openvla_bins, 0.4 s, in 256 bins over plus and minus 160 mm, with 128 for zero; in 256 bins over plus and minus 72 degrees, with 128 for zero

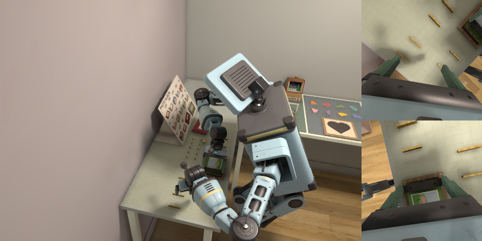R 180 266 1564, -10 96 27, -97 -16 20, 99. L 38 340 1370, -10 53 84, 97 -15 21, 106. Base. Camera 1222, 0 -79 -61

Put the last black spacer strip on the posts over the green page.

128 130 129 128 128 128 222 128 128 128 128 128 128 247 128 128 128
